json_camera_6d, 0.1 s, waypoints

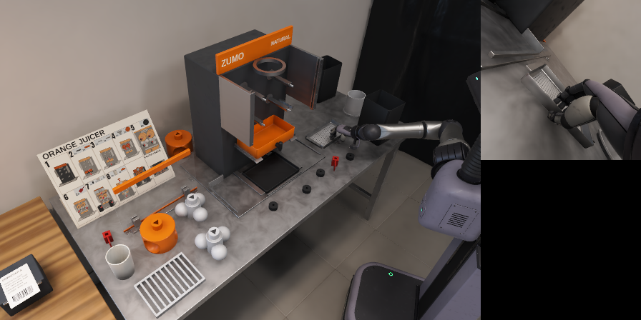R 438 -95 1635, -25 50 83, -62 -74 26, 13, tips 13 26 104, 18 52 105, 3 52 105, -11 52 102. Base. Camera 1775, 0 -74 -68
{"arm": {"position": [0.438, -0.095, 1.635], "rotation": [-0.742, 0.453, -0.493, -0.622, -0.739, 0.258], "gripper": 0.013, "thumb": [0.013, 0.026, 0.104], "index": [0.018, 0.052, 0.105], "middle": [0.003, 0.052, 0.105], "ring": [-0.011, 0.052, 0.102]}, "base": [0.000, 0.000, 0.000]}

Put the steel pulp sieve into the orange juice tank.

{"arm": {"position": [0.438, -0.095, 1.635], "rotation": [-0.743, 0.453, -0.493, -0.622, -0.739, 0.258], "gripper": 0.007, "thumb": [0.013, 0.029, 0.104], "index": [0.018, 0.048, 0.105], "middle": [0.003, 0.047, 0.105], "ring": [-0.011, 0.047, 0.102]}, "base": [0.000, 0.000, 0.000]}
